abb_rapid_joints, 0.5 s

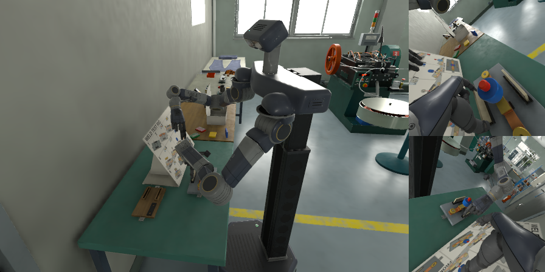R joints 65 62 -68 90 98 -102 -74, 413 -262 197, 0 1 -100, -15 99 1, 96, tips 15 -12 123, 24 105 124, 6 105 125, -10 40 66, -21 39 60. L joints 21 54 -91 88 78 -60 -44, 363 -73 60, 1 1 -100, 25 97 1, 50, tips 15 -3 125, 15 -90 125, 6 -45 63, -10 -43 56, -22 -42 50. Torso joints 622. Base. Camera 404 918 805, -9 -88 -47, -99 11 -2
T_ROB_R: MoveAbsJ [65.1,62.3,-67.7,89.5,98.4,-102.3,-74.4], vmax, fine, tool0;
T_ROB_R: g_MoveTo 96.0;
T_ROB_R: Set_thumb [14.9,-11.8,123.0];
T_ROB_R: Set_index [24.0,105.3,124.5];
T_ROB_R: Set_middle [6.4,105.0,125.5];
T_ROB_R: Set_ring [-9.7,40.2,66.4];
T_ROB_R: Set_little [-20.8,39.4,59.5];
T_ROB_L: MoveAbsJ [20.8,54.5,-90.6,87.6,78.3,-59.7,-43.8], vmax, fine, tool0;
T_ROB_L: g_MoveTo 49.9;
T_ROB_L: Set_thumb [15.2,-2.6,124.6];
T_ROB_L: Set_index [15.2,-89.8,125.2];
T_ROB_L: Set_middle [6.1,-45.3,62.9];
T_ROB_L: Set_ring [-10.3,-42.8,55.6];
T_ROB_L: Set_little [-21.9,-41.9,50.4];
Set_torso [621.7];
Set_base [0.0,0.0,0.0];

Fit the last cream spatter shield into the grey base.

T_ROB_R: MoveAbsJ [87.2,65.8,-70.9,101.5,104.8,-99.3,-66.3], vmax, fine, tool0;
T_ROB_R: Set_thumb [15.0,-11.7,123.0];
T_ROB_R: Set_index [24.1,104.6,125.3];
T_ROB_R: Set_middle [6.4,104.0,125.5];
T_ROB_R: Set_ring [-9.8,40.2,66.5];
T_ROB_R: Set_little [-20.5,39.4,59.5];
T_ROB_L: MoveAbsJ [20.8,55.2,-90.1,88.4,78.6,-60.4,-42.9], vmax, fine, tool0;
T_ROB_L: g_MoveTo 58.7;
T_ROB_L: Set_thumb [15.0,3.9,124.5];
T_ROB_L: Set_index [15.0,-96.7,125.2];
T_ROB_L: Set_middle [6.1,-44.9,64.9];
T_ROB_L: Set_ring [-10.4,-42.4,57.4];
T_ROB_L: Set_little [-21.7,-41.4,52.0];
Set_base [0.1,-0.1,0.0];
